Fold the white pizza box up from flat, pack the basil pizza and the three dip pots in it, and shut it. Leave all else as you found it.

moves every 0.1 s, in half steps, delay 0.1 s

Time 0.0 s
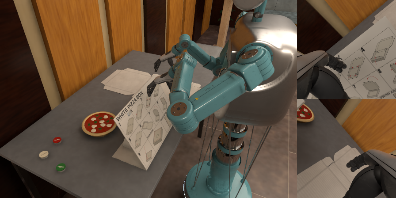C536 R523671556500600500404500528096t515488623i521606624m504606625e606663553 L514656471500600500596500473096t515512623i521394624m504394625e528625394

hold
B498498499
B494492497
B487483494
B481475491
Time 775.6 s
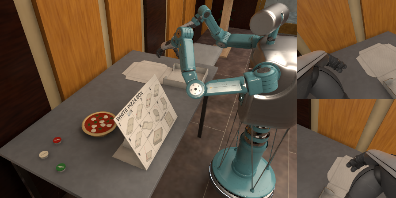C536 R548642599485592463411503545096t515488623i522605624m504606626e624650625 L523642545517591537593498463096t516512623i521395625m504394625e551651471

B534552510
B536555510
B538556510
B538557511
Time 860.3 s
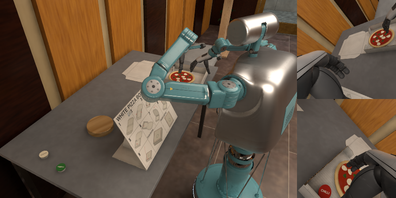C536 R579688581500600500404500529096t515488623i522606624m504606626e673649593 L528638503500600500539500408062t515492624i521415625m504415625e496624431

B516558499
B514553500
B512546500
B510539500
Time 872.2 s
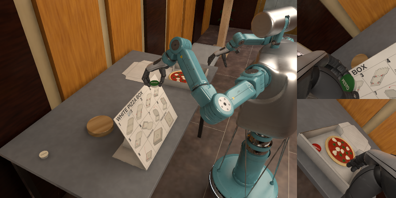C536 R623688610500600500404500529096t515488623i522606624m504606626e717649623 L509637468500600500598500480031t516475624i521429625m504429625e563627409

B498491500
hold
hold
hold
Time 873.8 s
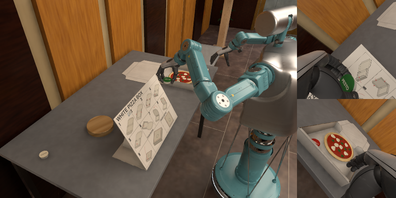C536 R626688612500600500404500529096t515488623i522606624m504606626e719649624 L525648493499600499587500450031t515474624i521429625m504428625e559631417

L552542588500534498500t501489497
L552542588500534500500t501492498i500505499m500504499
L552542588502532500500e469528558
L552542588502532500500e471528564
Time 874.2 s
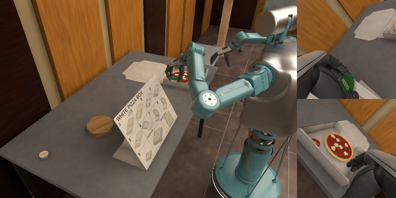C536 R626688612500600500404500529096t515488623i522606624m504606626e719649624 L536658512500600499571500430031t515474624i521429625m504428625e552638429

L552540588500534500500t500491498i500506499
L552542588500534500500
L552542588502534500500
L552542588502534500500
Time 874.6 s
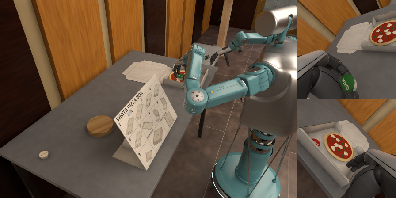C536 R626688612500600500404500529096t515488623i522606624m504606626e719649624 L547666531500600500552500415031t515474624i522429625m504428625e546645445

L552542588500534500500
L552542588500534500500
L552542588500532500500t501489498
L550542588502532500500t501488498i499507499e506524580
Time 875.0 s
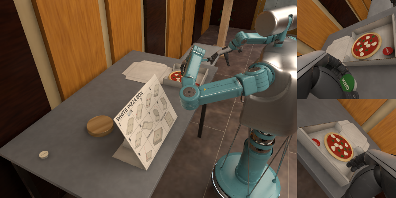C536 R626688612500600500404500529096t515488623i522606624m504606626e719649624 L558676550500600499529499404031t515474624i522429625m504428625e546653464

L552542588502534500500t501487497i499508498m501505499e510520578
L550540588502534500500t501488497
L552540588502534500500
L552542586502534500500
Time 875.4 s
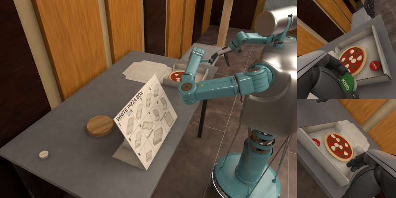C536 R626688612500600500404500529096t515488623i522606624m504606626e719650624 L569684569500600499505499400030t515474624i521429625m504428625e549657481

L552542586500532500500
L550542588500532500500
L550542588502534500500
L548544582502532500500
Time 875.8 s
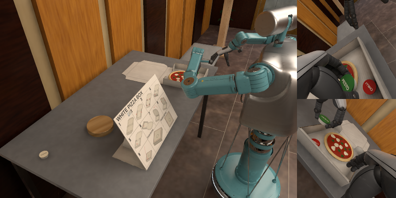C536 R626688612500600500404500529096t515488623i522606624m504606626e719650625 L581694587500600499480499402030t515474624i521430625m504429625e557660499

L544546574502528500500
L533554556502522500500
L522562539502514500500
L509562520502506500500
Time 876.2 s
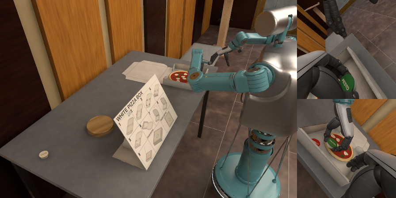C536 R626688612500600500404500529096t515488623i522606624m504606626e719650624 L589705602500600499461499408030t515474624i521430625m504429625e567663511

L502556506
L500546500t501489498i500506499m500504499
L500536500500500500500t501493498i500504499m500503499
L500520500t501495499i500503500
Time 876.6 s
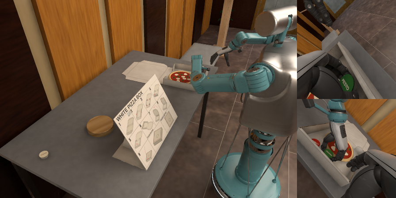C536 R626688612500600500404500529096t515488623i522606624m504606626e719650624 L590716603500600500460500408030t515474624i521429625m504429625e571667511

Lt501496500i500502500m500502500
Lt500498500i500501500m500501500
Lt499500500i500499500m500499500
Lt500501500i500498500m500498500
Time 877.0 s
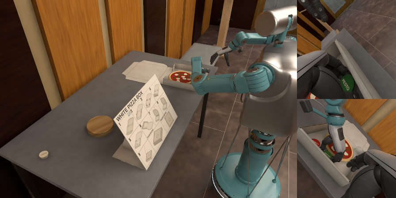C536 R626688612500600500404500529096t515488623i522606624m504606626e719650624 L590717603500600500460500408032t516475625i522429626m504428625e571667511

Lt500502500i500497500m500497500
Lt500503500i500497500m500497500
Lt500504500i500496500m500497500
Lt500504500m500497500
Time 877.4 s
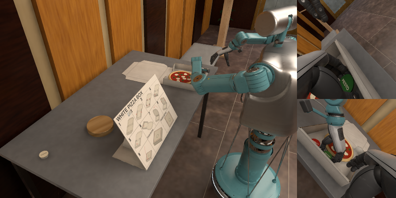C536 R626688612500600500404500529096t515488623i522606624m504606626e719650624 L590717603500600500460500408036t515476624i522427625m504425625e571667511

Lt500504500i500497500m500497500
Li500497500
Lt500506500i500496500m500496500
Lt500508500i499495500m500496500
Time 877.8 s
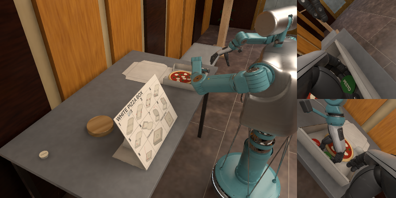C536 R626688612500600500404500529096t515488623i522606624m504606626e719650624 L590717603500600500460500408041t515480624i522424625m504423625e571667511

Lt500508500i499495500m500496500
Lm500497500
L498502500t500506500i500494500m500495500
Lt500504500
